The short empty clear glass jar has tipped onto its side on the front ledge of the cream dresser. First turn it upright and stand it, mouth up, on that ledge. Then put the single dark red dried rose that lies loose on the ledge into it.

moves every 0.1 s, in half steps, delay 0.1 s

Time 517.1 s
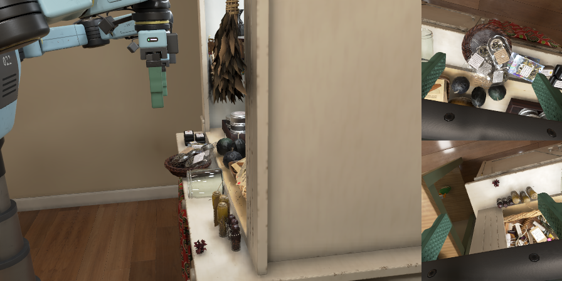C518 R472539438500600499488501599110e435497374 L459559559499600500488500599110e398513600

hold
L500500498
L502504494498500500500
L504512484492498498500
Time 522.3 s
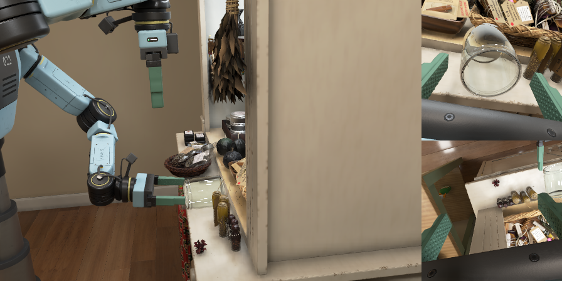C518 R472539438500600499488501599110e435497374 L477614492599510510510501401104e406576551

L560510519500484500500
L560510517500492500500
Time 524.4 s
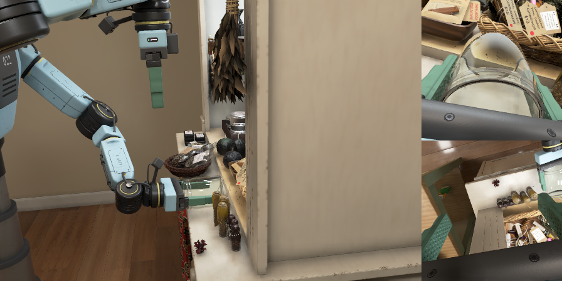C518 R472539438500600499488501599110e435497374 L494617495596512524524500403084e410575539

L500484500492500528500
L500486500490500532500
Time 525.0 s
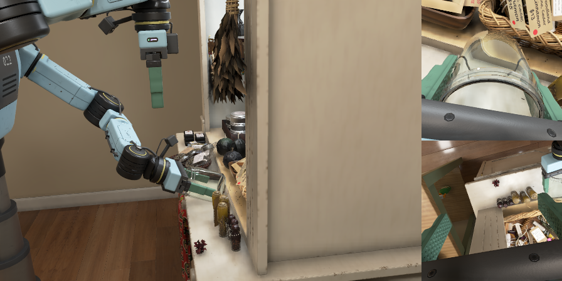C518 R472539438500600499488501599110e435497374 L494613495586547520523500403084e414569548

L496498498493500536500
L496500498490500534500
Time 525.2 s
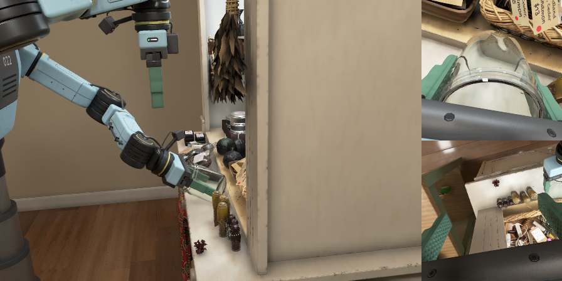C518 R472539438500600499488501599110e435497374 L493612495578559519523500403084e415567549

L496502500490498534500
L498500500490498534500
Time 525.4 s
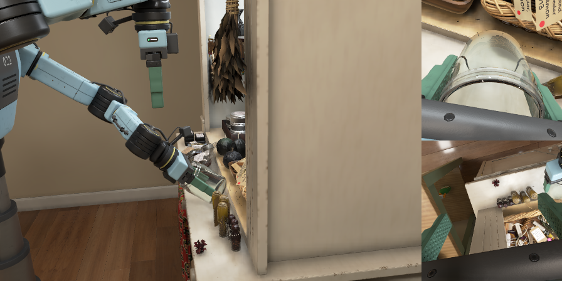C518 R472539438500600499488501599110e435497374 L493613495570570517523500403084e417565549

L496500498492500530500
L496500498494500522500
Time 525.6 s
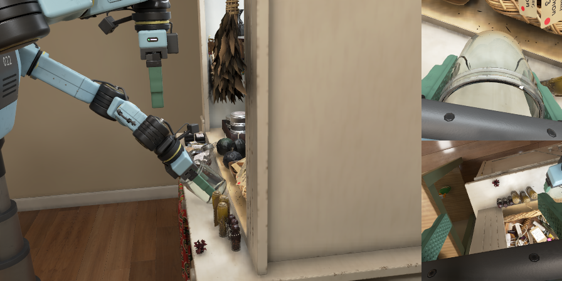C518 R472539438500600499488501599110e435497374 L493613495560578515524500403084e418563549

L498498500496500514500
hold
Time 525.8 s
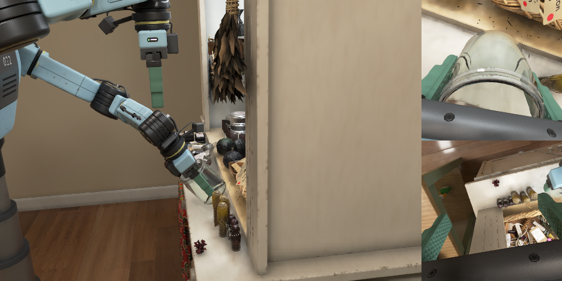C518 R472539438500600499488501599110e435497374 L492613495555583513524500403084e419562548

L498500500500500502500
hold
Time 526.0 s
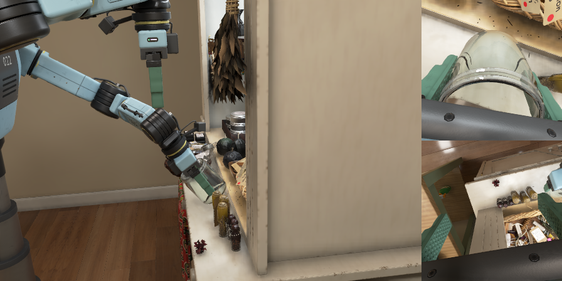C518 R472539438500600499488501599110e435497374 L492613495553584513523500403084e420561548

hold
hold
L498500500498500508500
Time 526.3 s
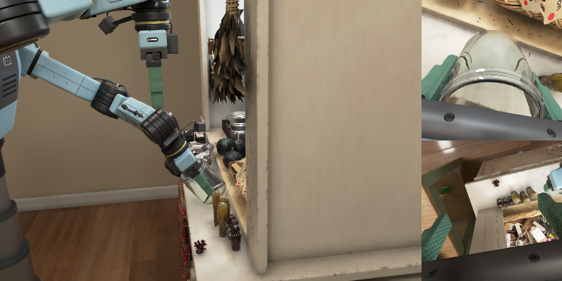C518 R472539438500600499488501599110e435497374 L492613495553584513523500403084e420561548

L498502500494500520500
L498502500492500528500
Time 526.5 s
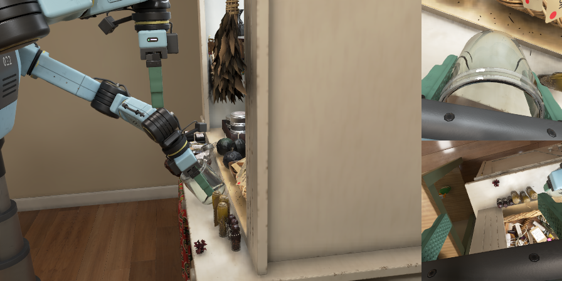C518 R472539438500600499488501599110e435497374 L492613495549586512523500403084e420561548

L496504498492500532500
L494504498492500534500
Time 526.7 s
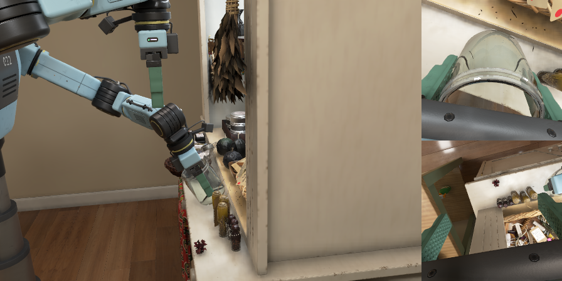C518 R472539438500600499488501599110e435497374 L492614495539592509523500403084e421559546

L494506498491500536500
L494508498490500534500
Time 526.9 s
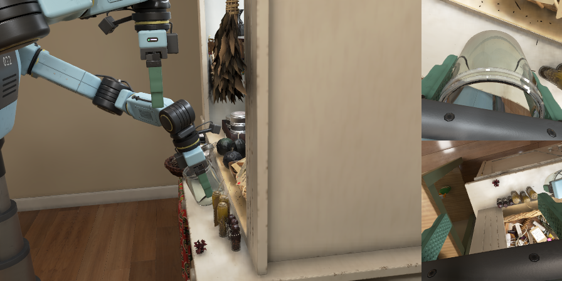C518 R472539438500600499488501599110e435497374 L491614495526596507523500403084e423558543

L494508498490500534500
L494508498492500534500
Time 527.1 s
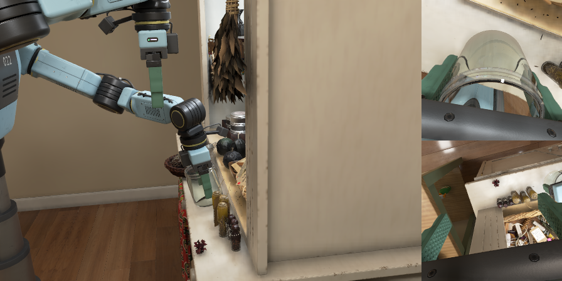C518 R472539438500600499488501599110e435497374 L491615495513599503523500403084e424556539

L494506498492500530500
L496508498494500520500
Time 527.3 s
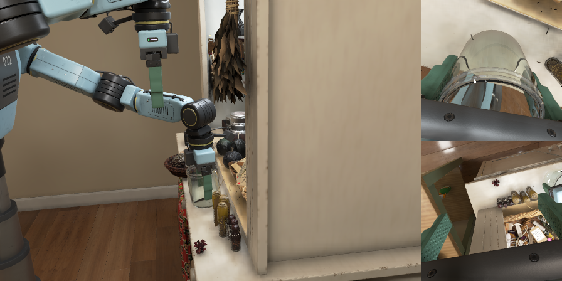C518 R472539438500600499488501599110e435497374 L490616494500600500523500403084e426553534

L498510500498498512500
L498510502
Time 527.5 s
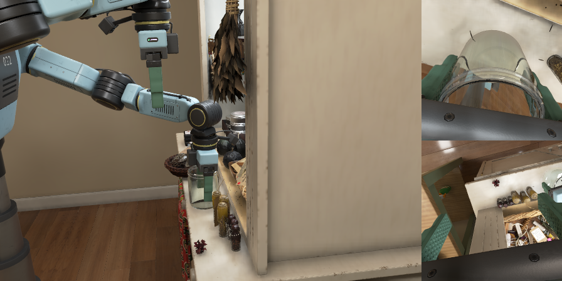C518 R472539438500600499488501599110e435497374 L490618494494600498523500403084e427550529

L500510500500500500500
L500510502
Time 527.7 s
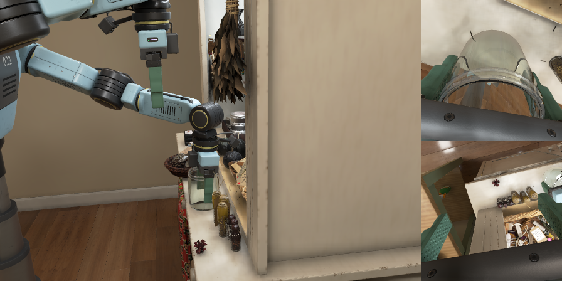C518 R472539438500600499488501599110e435497374 L490619494493600498524500403084e427549526

L500510500
L500510500
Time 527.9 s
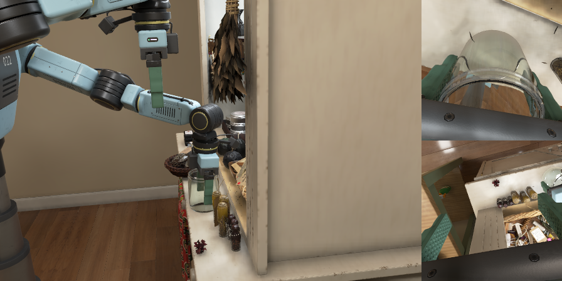C518 R472539438500600499488501599110e435497374 L490620494493600498523500403084e427550525

L500498500
hold
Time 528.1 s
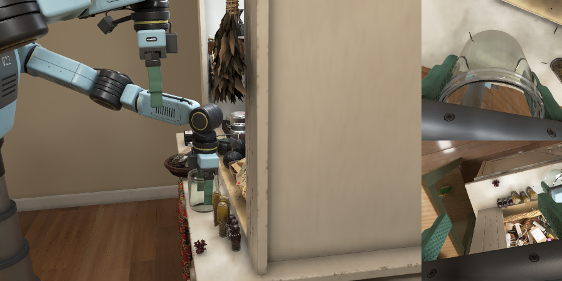C518 R472539438500600499488501599110e435497374 L490620494493600498524500403084e427549525

hold
hold
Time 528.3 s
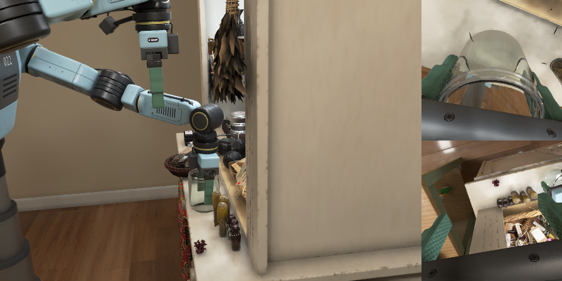C518 R473539438500600499488501599110e435497374 L490620494493600498524500403084e427550526

hold
hold
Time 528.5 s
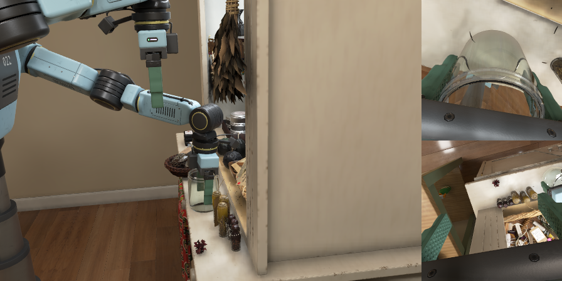C518 R472539438500600499488501599110e435497374 L490620494493600498524500403084e427550525

R502518500500500498460 L500500500500500502519
R502540500500500496460 L500496500
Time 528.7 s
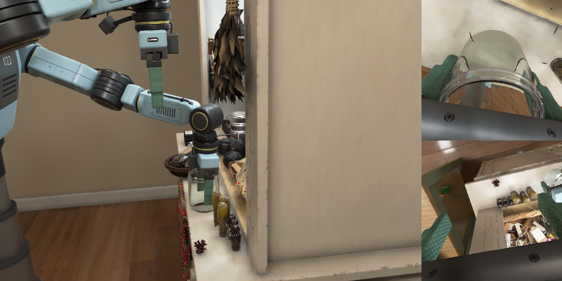C518 R473539438500600499488501599110e435497374 L490620494493600498524500403084e427550525

R502566498502500494460 L500482500500500500500
R504586500502500490460 L504462502
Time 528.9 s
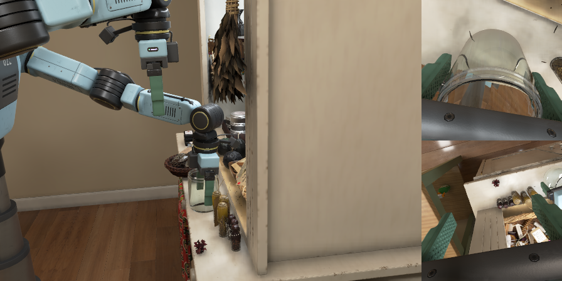C518 R473545438502600499488501599089e435499374 L490619494492600498523500403103e427549524

R506600500502500488460 L506434502
R506606500502500488473 L506410504
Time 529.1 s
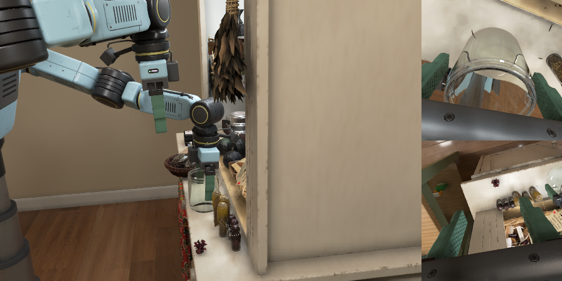C518 R473555438506600500488501599060e435503372 L490614494493600498523500403103e428549527

R508606500502500488500e500542492 L498402512
R510606500502500488500e502540498 L488410528500502500500
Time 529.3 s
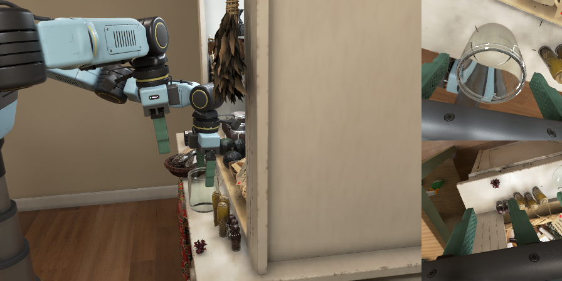C518 R474567438511599500488501599040e435509370 L491603495493600498523500403103e429546530

R514606502504500490500 L469438554500504498500
R518604502504500490500 L449464577500506498500
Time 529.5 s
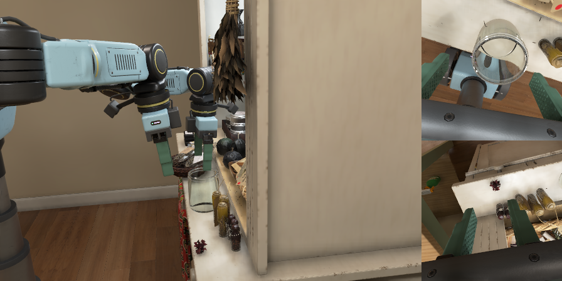C518 R476578438515599501488501599040e435513370 L489594499494600498522500403103e430544536

R522604502502500490500 L437482589500506498500e464520623
R526602504502498490500 L437484591500506496500e462492627
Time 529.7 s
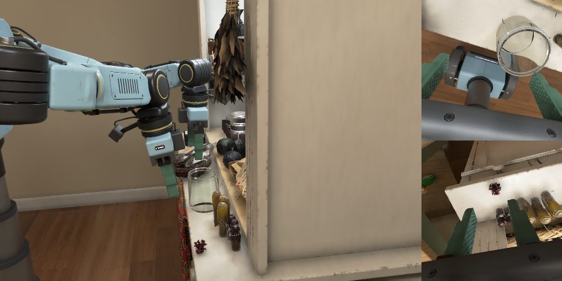C518 R478590438518598502488500599040e436519370 L483591508495600499520500402103e427547548

R530596502502500490500 L437486591500508496500e456480621
R532584502502500492500 L437486589500508498500
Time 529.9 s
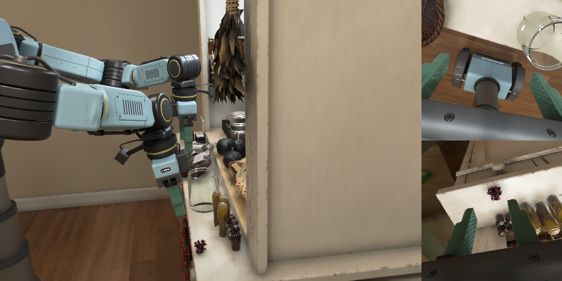C518 R481601438521598503487500599040e437524372 L476589518497600499518500402103e423547562

R524562502500500494500 L441486583500506498500e447484591
R516540502500500496500 L447488575500506498500e449476581
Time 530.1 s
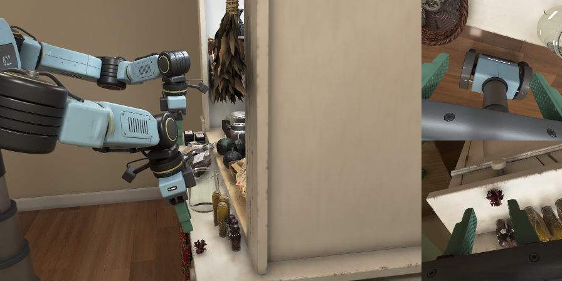C518 R484610438524597503488500599040e437529374 L469587527499600499515500401103e417545574

R508518500 L461490557e459480559
L475494536500502500500e472490534
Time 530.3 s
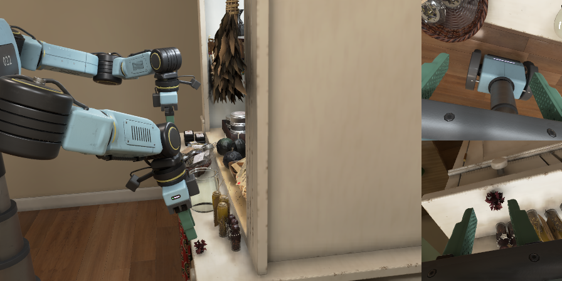C518 R486613439525597503488500599040e438531376 L464586535500600500513500401103e412543583

L488498516
hold
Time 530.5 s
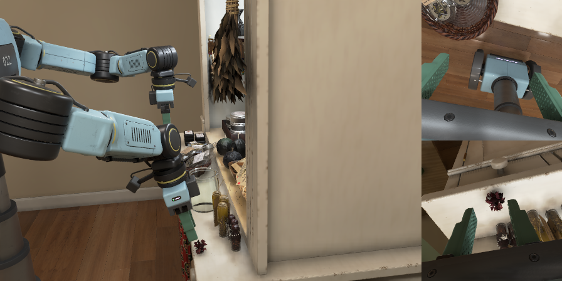C518 R486613438525597503488500599040e438532376 L462585538500600500512500401103e408541587

L500500500
R500500500 L500500500
R500502502500500500497
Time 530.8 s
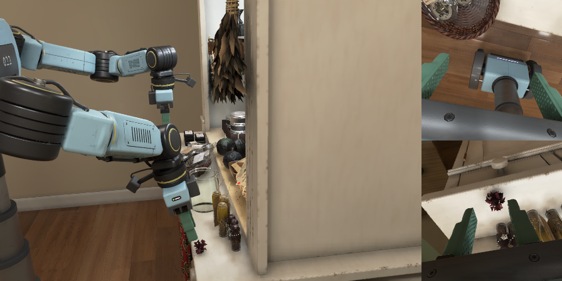C518 R486613438525597503488500599040e438532376 L462585538500600500512500401103e408541588

R506512504
R512524506
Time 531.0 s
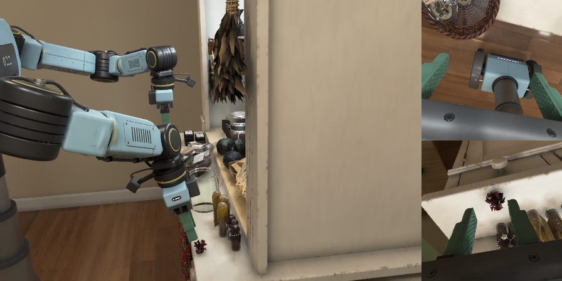C518 R486613438525597503488500599040e438532376 L462585538500600500512500401103e408541588

R516536506
R518544506500500498497
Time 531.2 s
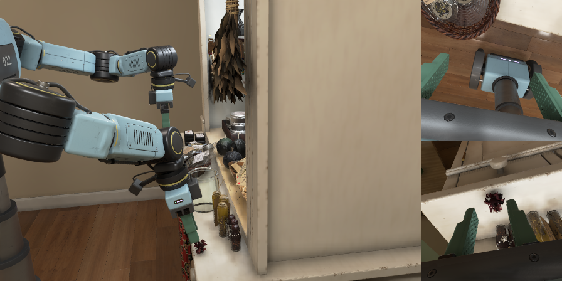C518 R487616439525597503488500599037e438533378 L462585538500600500512500401103e408541588

R514540504
R508528502500500500497
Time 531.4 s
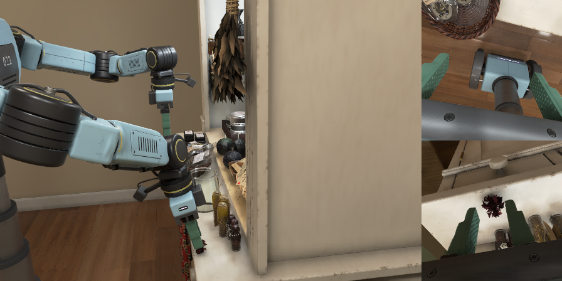C518 R489620440525597503488500599034e439536380 L462585538500600500512500401103e408541588

R504514500
R502504500500500500497
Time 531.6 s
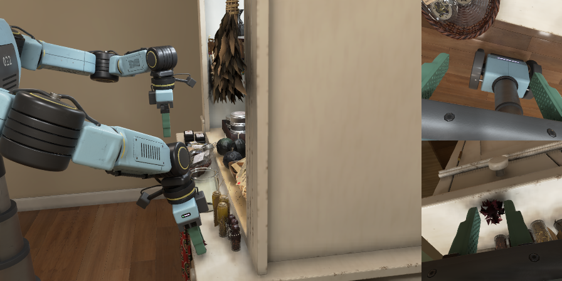C518 R490624440525597503488500599031e439538382 L462585538500600500512500401103e408541588

hold
R500498500500500500497
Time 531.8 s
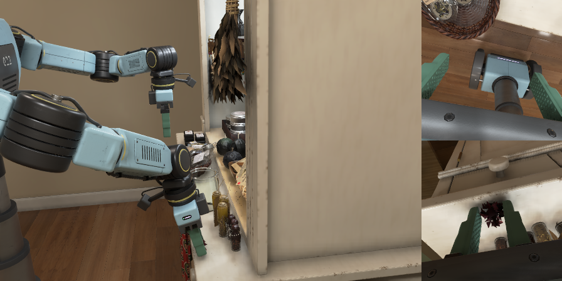C518 R490624440525597503488500599028e439538382 L462585538500600500512500401103e408541588

hold
R500500500500500500497
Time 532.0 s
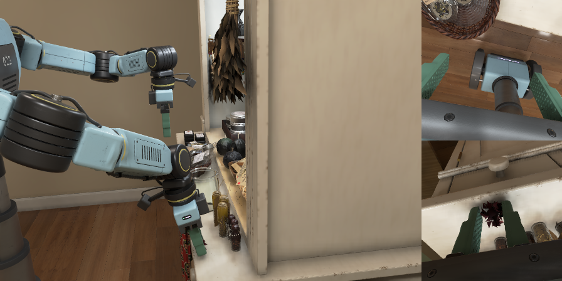C518 R490624440525597503488500599026e439538382 L462585538500600500512500401103e408541588

hold
hold
R494480502
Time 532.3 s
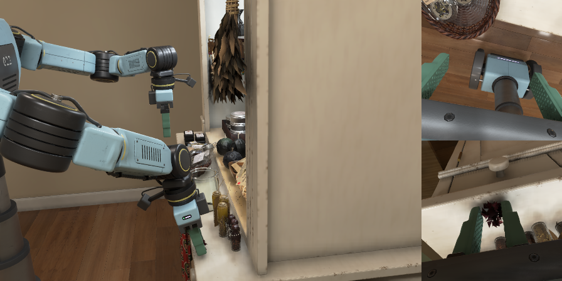C518 R490624440525597503488500599024e439538382 L462585538500600500512500401103e408541588

R490460508500500500497
R490446534500500500496
